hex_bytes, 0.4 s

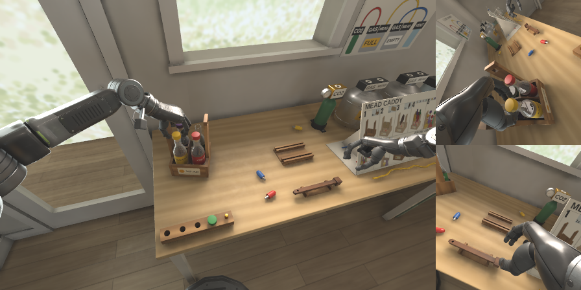R 475 506 405, -33 94 -9, -26 0 97, 36, tips 15 21 124, 24 72 125, 6 72 125, -10 40 66, -21 39 60. L -150 447 483, -6 99 14, -94 -1 -34, 36, tips 15 -21 124, 23 -72 125, 6 -73 125, -10 -41 62, -22 -40 56. Base. Head -5 46. Camera 655, 0 72 69, 100 0 0

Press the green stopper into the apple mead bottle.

8008008008008008009F78008008008008008008008008008008008008008008009CC8116137EC83D6538B07FF8308008007CE8008017C98018017FF8217FE800812800800800800800
